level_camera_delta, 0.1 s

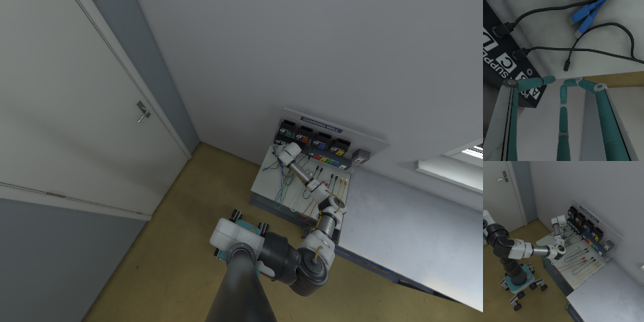R 258 1099 598, -15 87 47, -95 0 -30, 14, tips 0 -26 199, 6 4 200, -6 4 200. Base. Camera 1942, 0 91 42, 100 0 0

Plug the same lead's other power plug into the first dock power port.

R499529498496486498499t500500500i499500500m501500500 B500500500
